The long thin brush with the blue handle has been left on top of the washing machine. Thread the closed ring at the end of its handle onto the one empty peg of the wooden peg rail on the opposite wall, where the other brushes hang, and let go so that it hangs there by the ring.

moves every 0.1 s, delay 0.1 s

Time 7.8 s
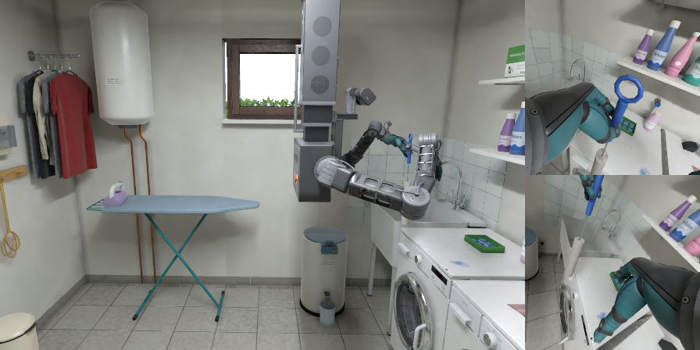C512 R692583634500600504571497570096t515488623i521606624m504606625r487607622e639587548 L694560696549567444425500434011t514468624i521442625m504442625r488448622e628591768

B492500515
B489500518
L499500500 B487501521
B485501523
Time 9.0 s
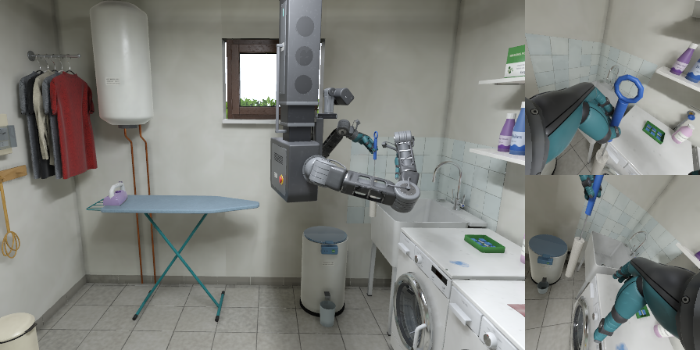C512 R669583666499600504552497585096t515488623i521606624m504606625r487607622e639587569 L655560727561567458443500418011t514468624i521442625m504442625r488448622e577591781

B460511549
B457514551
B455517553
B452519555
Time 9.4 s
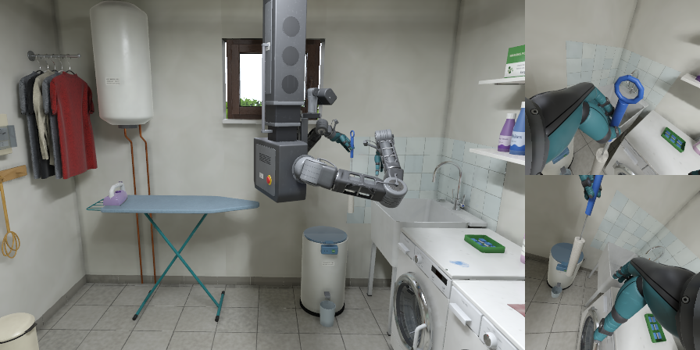C512 R647583686498600504539497592096t515488623i521606624m504606625r487607622e632587584 L625560744567567467456500410011t514468624i521442625m504442625r488448622e541591785

B450522557
B448526559
B447530561
B445534563
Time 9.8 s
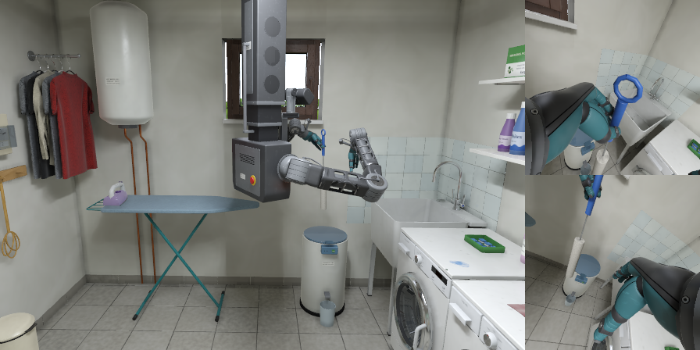C512 R616583707498600503523497597096t515488623i521606624m504606625r487607622e619587604 L584560761571567479472500404011t514468624i521442625m504442625r488448622e496591786

B445538564
Lt502484495m501507497 B445542565
B445546565
B445550566
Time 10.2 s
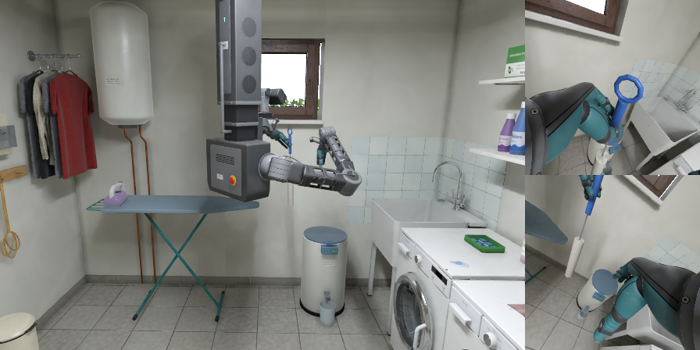C512 R575583729497600503504497600096t515488623i521606624m504606625r487607622e598587628 L533560776574567493490500400011t515468624i521442625m504442625r488448622e442591784

B446553567
B449557568
B452560569
B454563569
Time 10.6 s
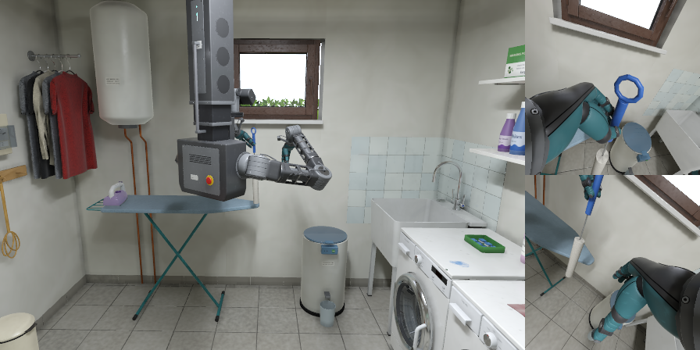C512 R525584749497600502484497599096t515488623i521606624m504606625r487607622e568587653 L476560787574567507510500401011t515468624i521442625m504442625r488448622e385591776

B457566569
B460568569
B464569569
B468570568
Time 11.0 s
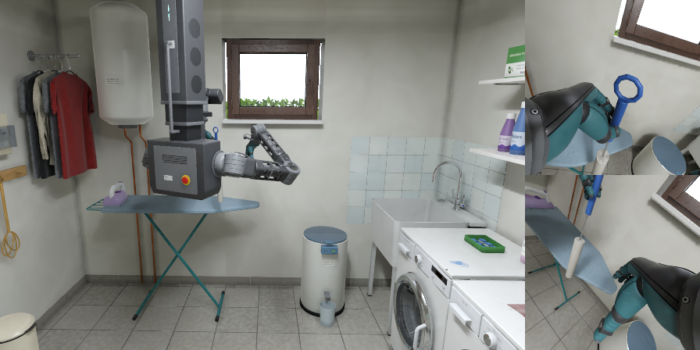C512 R471583766496600502464497593096t515488623i521606624m504606625r487607622e532587680 L414560792571567522530500405011t515468624i521442625m504442625r488448622e328591763

B472570567
B476570567
B481570566
B485568565
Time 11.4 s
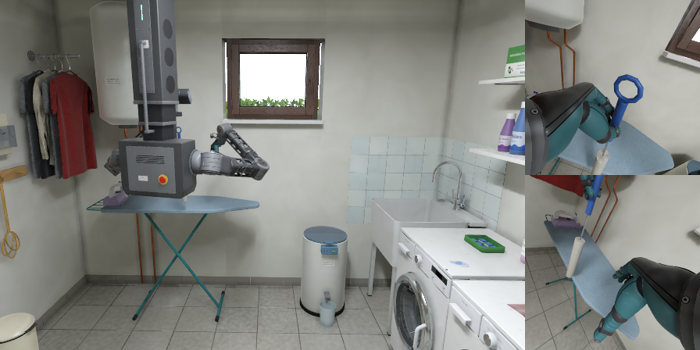C512 R415584778496600501446497584096t515488623i521606624m504606625r487607622e492587705 L355560792565567536548500412011t515468624i521442625m504442625r488448622e276591745

B488566564
B491564563
B495562561
B498559559
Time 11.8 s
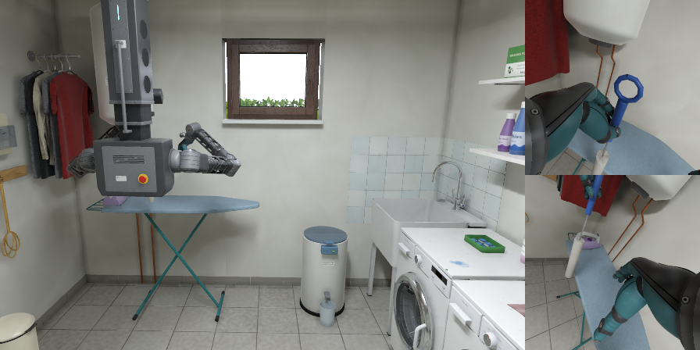C512 R363584784496600500432497573096t515488623i521606624m504606625r487607622e452587727 L301560787557567547564500423011t515468624i521442625m504442625r488448622e231591726

B500555558
B502552556
B505549554
B507545552
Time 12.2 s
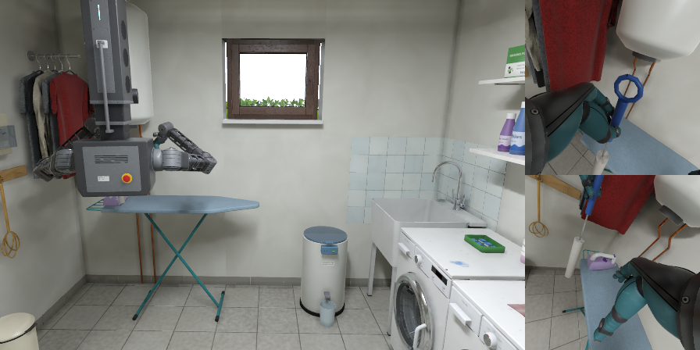C512 R323584786496600499422497562096t515488623i521606624m504606625r487607622e414587744 L261560780549567555575500433011t515468624i521442625m504442625r488448622e197591705

B507541550
B507538547
B509534544
B510531542
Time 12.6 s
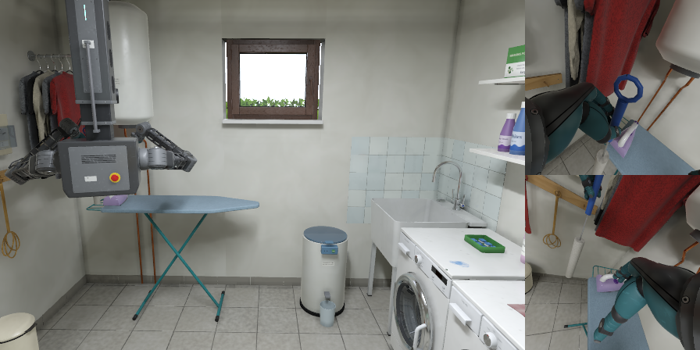C512 R281584785496600499412497548096t515488623i521606624m504606625r487607622e381587757 L221560769540567563584500447011t515468624i521442625m504442625r488448622e173591687

B509528540
B508525537
B508522534
B509519531
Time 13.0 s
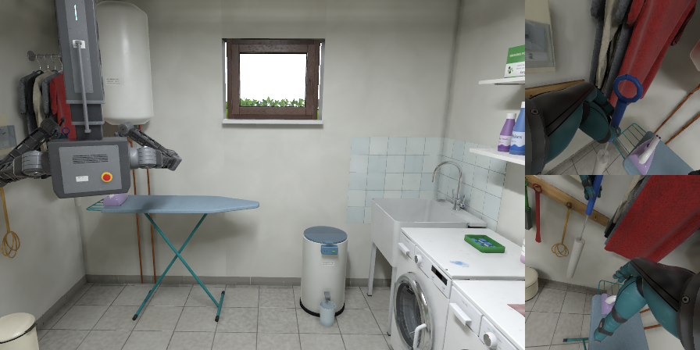C512 R254584782496600498408497538096t515488623i521606624m504606625r487607622e356587766 L196560759532567567590500457011t515468624i521442625m504442625r488448622e157591671

B508516528
B506514524
B506512521
B506510519
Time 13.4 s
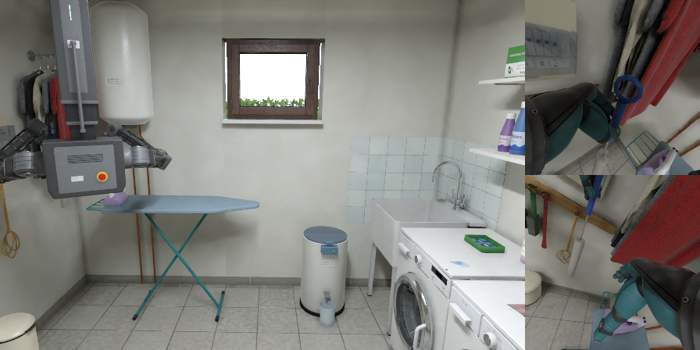C512 R238584779496600498405497531096t515488623i521606624m504606625r487607622e339587771 L182560752527567569593500463011t515468624i521442625m504442625r488448622e148591660

B504508516
B503506512
B503504508
B502503505
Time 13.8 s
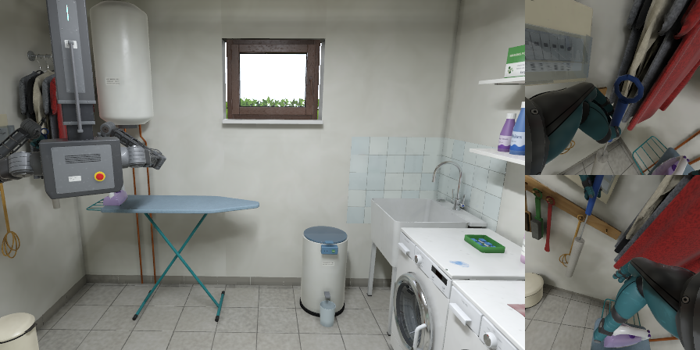C512 R228584777497600498404497526096t515488623i521606624m504606625r487607622e329587774 L173560747524567570595500468011t515468624i521442625m504442625r488448622e144591654

hold
hold
hold
hold
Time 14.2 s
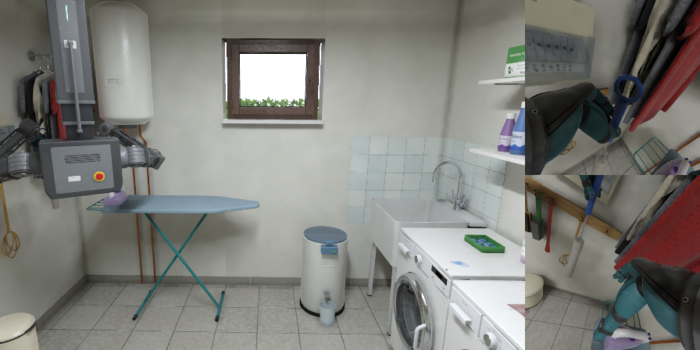C512 R226584777496600498403497526096t515488623i521606624m504606625r487607622e327587774 L172560747523567570595500468011t515468624i521442625m504442625r488448622e143591653

hold
L496508503500496500500e498497496
L492517507500492500500e496493492
L488526511499487500500e495490492
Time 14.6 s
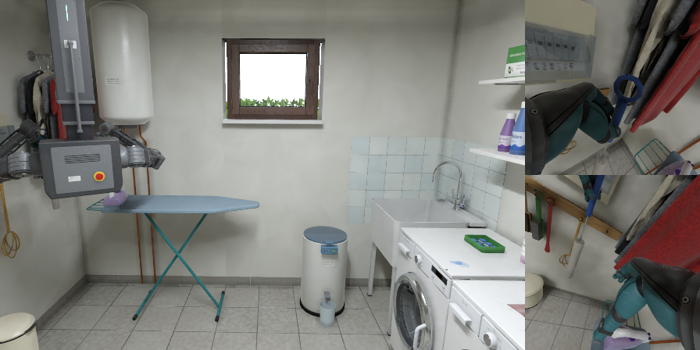C512 R226584777496600498403497526096t515488623i521606624m504606625r487607622e327587774 L171562747521567571596500472011t515468624i521442625m504443625r488448622e143591652

L485531514499484500500e496489496
L484534515500483500500e499490502
L483536515500482500500e499491505
L484535515499482501500e500489510
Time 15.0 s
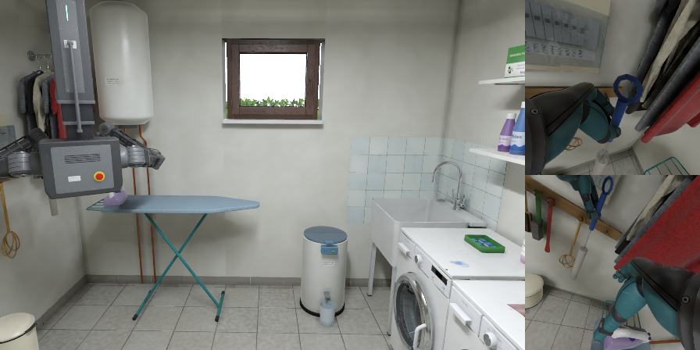C512 R226584777496600498403497526096t515488623i521606624m504606625r487607622e327587774 L164575754504568573600499495011t515468624i521442625m504442625r488448622e141587651

L484535516499482501500e502489515
L484535516500483500500e504491517
L484535516499483500500e504492518
L483534516499482500500e507492523
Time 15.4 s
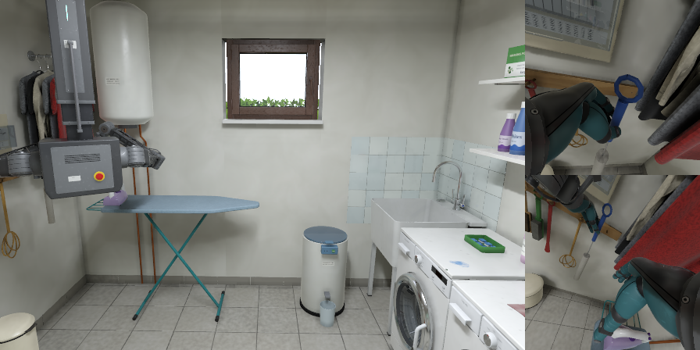C512 R226583777496600498403497526096t515488623i521606624m504606625r487607622e327587774 L156590760485568572598500520011t515468624i521442625m504442625r488448622e142583656

L483534516499482500500e509491526
L483535516499483500500e510493525
L483535516500483500500e512493527
L480535516500482500500e514491528
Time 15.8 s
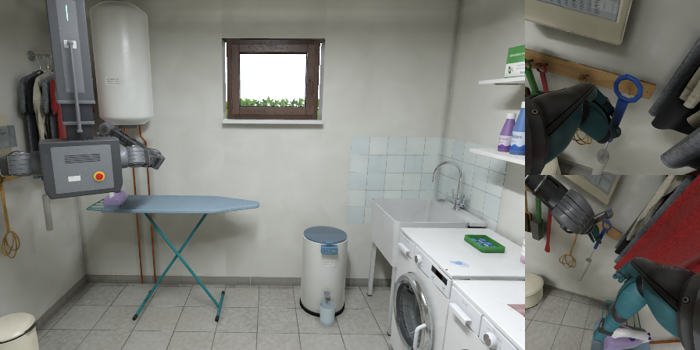C512 R226584777496600498403497526096t515488623i521606624m504606625r487607622e327587774 L148605767468569564589500545011t515468624i521442625m504442625r488448622e146579666

L475534515499483501500e516488530
L469531511499485500500e514485525
L464527507500487500500e511488517
L465520504500490500500e508497511
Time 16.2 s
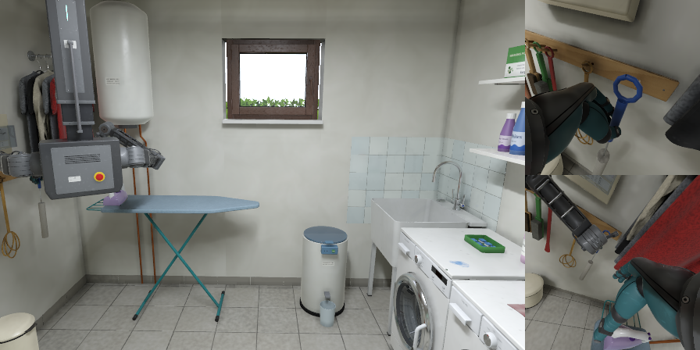C512 R227584777496600498403497526096t515488623i521606624m504606625r487607622e327587774 L136620772453570555576501565011t515468624i521442625m504442625r488448622e152575678

L470515502499494500500e505504507
L477511500499496500500e502506501
L484506500e501502501
L492504500500499500500
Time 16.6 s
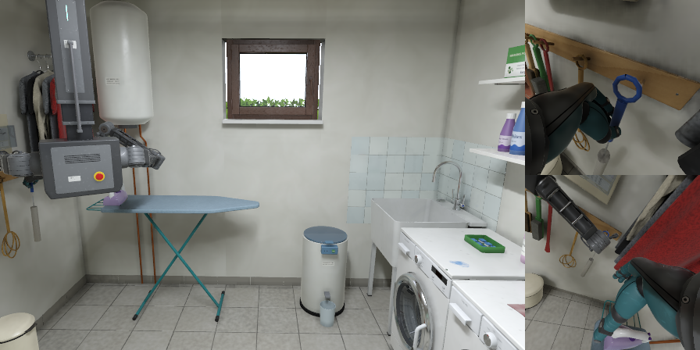C512 R226584777496600498403497526096t515488623i521606624m504606625r487607622e327587774 L124625773448570550570501572011t515468624i521442625m504442625r488448622e154575681

hold
hold
hold
L497500502
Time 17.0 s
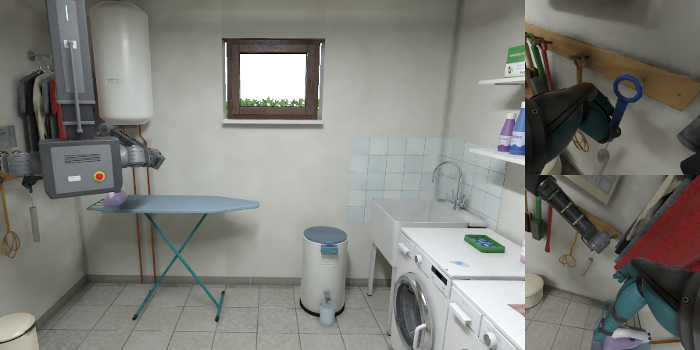C512 R226584777496600498403497526096t515488623i521606624m504606625r487607622e327587774 L123626773448570549570501572011t515468624i521442625m504442625r488448622e154575681

L493502505
L489503507
L487503507
L485503504
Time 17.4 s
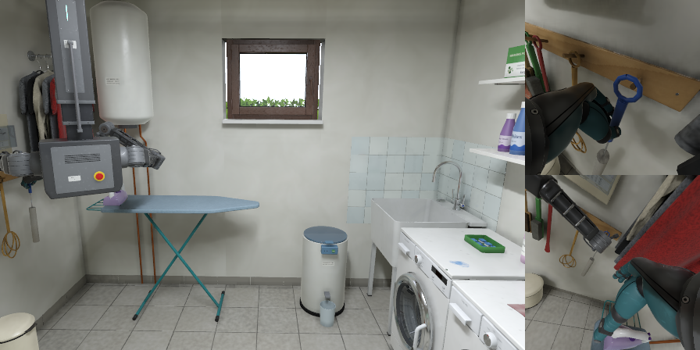C512 R226584777496600498403497526096t515488623i521606624m504606625r487607622e327587774 L119627775448570549570501572011t515468624i521442625m504442625r488448622e155576683

L484502502
L483502500
L483502500
L485503500
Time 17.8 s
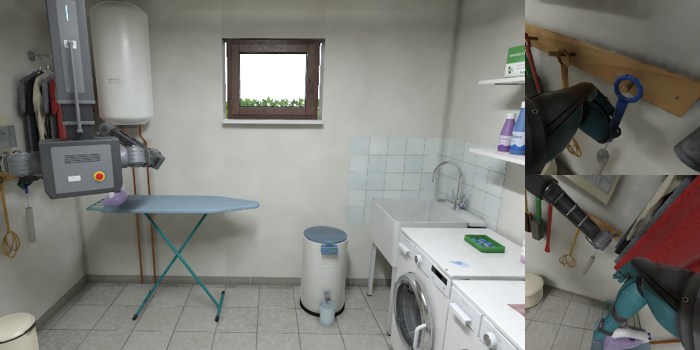C512 R226584777496600498403497526096t515488623i521606624m504606625r487607622e327587774 L112628776448570549570501572011t515468624i521442625m504442625r488448622e156576683

L487504500
L491505500
L494505500
L498503500
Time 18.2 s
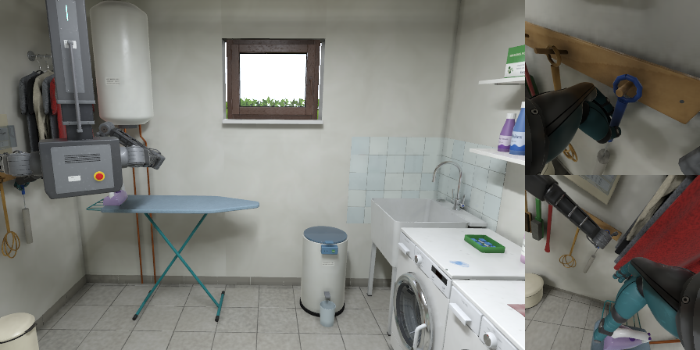C512 R226584777496600498403497526096t515488623i521606624m504606625r487607622e327587774 L108630776448570549570501572011t515468624i521442625m504442625r488448622e156577683

L499501500
hold
hold
L500501500t501488497i499507498m500505498
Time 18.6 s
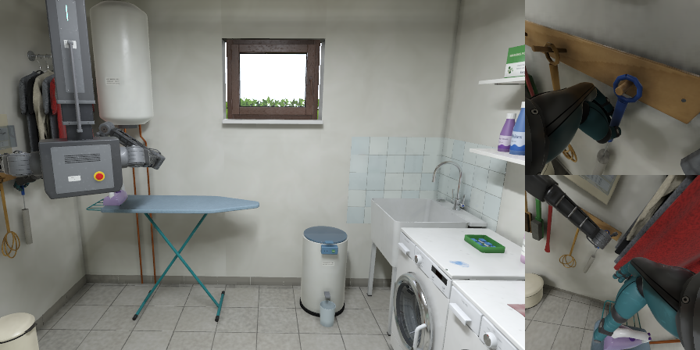C512 R226584777496600498403497526096t515488623i521606624m504606625r487607622e327587774 L107631776448570549570501572011t515468624i521442625m504442625r488448622e157578684

Lt500496499i500502499m500502499
L500501500t500501500i500499500m500499500r500499500
L500502500t500503500i500497500m500497500r500496500
Lt500505500i500495500m500495500r500494500
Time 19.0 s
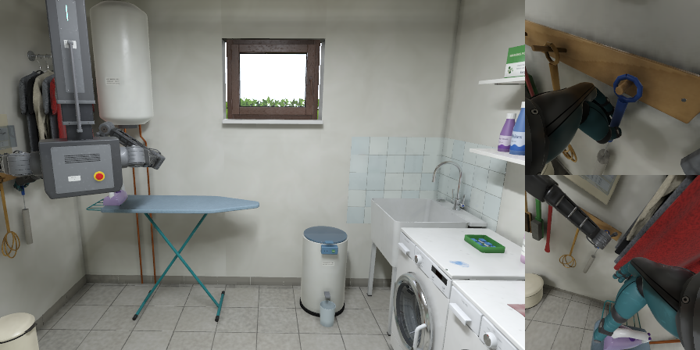C512 R226584777496600498403497526096t515488623i521606624m504606625r487607622e327587774 L107631776448570549570501572014t515470624i521441625m504441625r488448622e157578684

L501502499t500516500i500482500m500481500r500475500
L502501498t500517500i500479500m500478500r500478500
L503500497m500485500
L506500494m500493500r500490499
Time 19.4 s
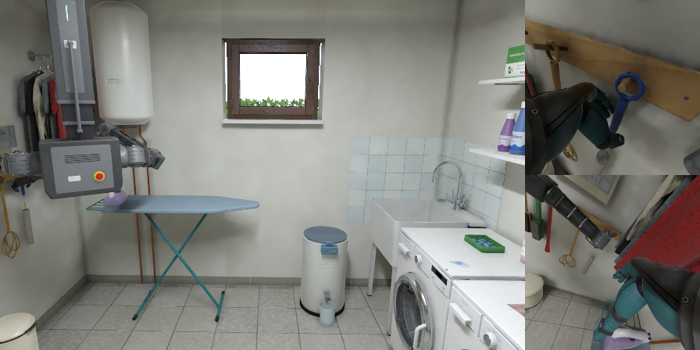C512 R226584777496600498403497526096t515488623i521606624m504606625r487607622e327587774 L108632776448570549570501572050t515486624i521421626m504421625r488425622e156578683

L511500491m500498500
L520500488r500496500
L530499487
L540499489
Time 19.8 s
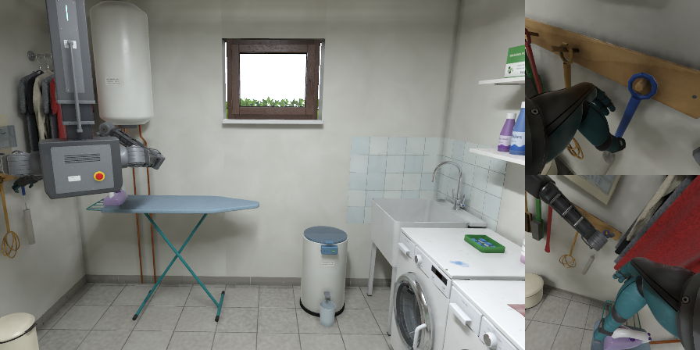C512 R226584777496600498403497526096t515488623i521606624m504606625r487607622e327587774 L112632772448570549570501572056t515489624i521418625m504418625r488417621e154577680

L545499492e500495501
L545498494e503489505
L540498495e505488508
L531499497e506488509
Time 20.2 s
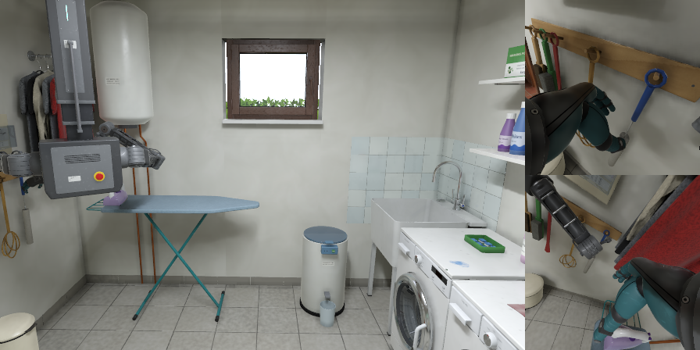C512 R226583777496600498403497526096t515488623i521606624m504606625r487607622e327587774 L132631768448569550570501572057t515489624i521418625m504418625r488417622e153575679

L522500498e505492507
L512499498
hold
hold
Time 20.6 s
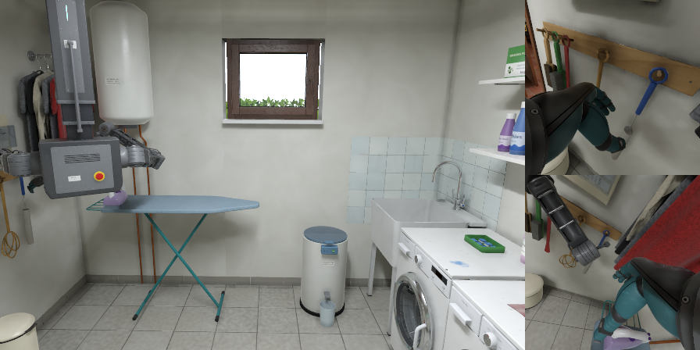C512 R226583777496600498403497526096t515488623i521606624m504606625r487607622e327587774 L140631767448570549570501572057t515489624i521418625m504418625r488417622e155571682

hold
hold
hold
hold
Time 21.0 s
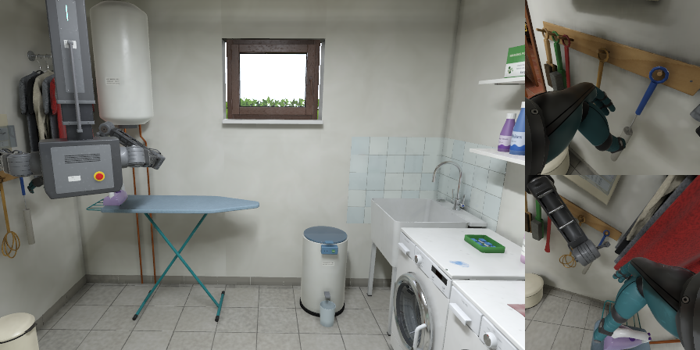C512 R226584777496600498403497526096t515488623i521606624m504606625r487607622e327587774 L140631767448570549570501572057t515489624i521418625m504418625r488417622e155572682

hold
hold
hold
hold
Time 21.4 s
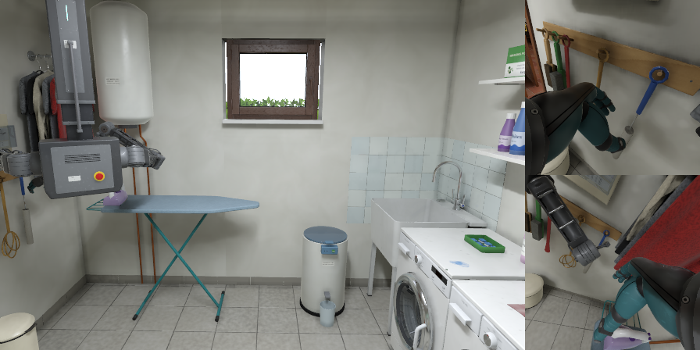C512 R226584777496600498403497526096t515488623i521606624m504606625r487607622e327587774 L140631767448570549570501572057t515489624i521418625m504418625r488417622e155572682

hold
hold
hold
hold
hold
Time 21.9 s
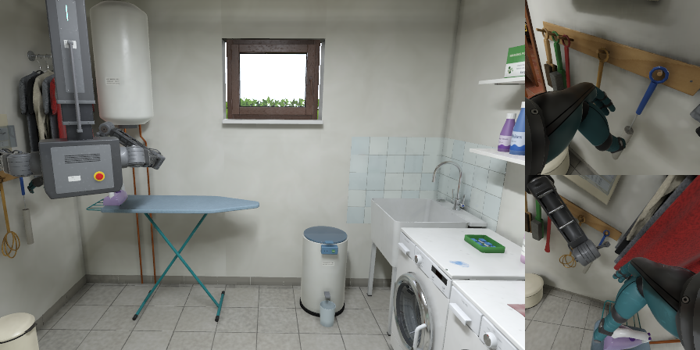C512 R226584777496600498403497526096t515488623i521606624m504606625r487607622e327587774 L140631767448570549570501572057t515489624i521418625m504418625r488417622e155572682

hold
hold
hold
hold
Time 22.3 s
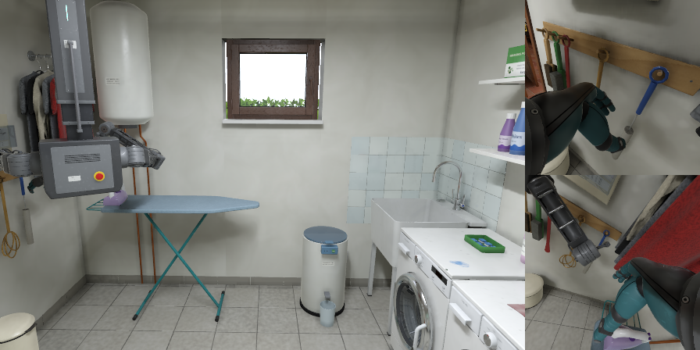C512 R226584777496600498403497526096t515488623i521606624m504606625r487607622e327587774 L140631767448570549570501572057t515489624i521418625m504418625r488417622e155572682

done
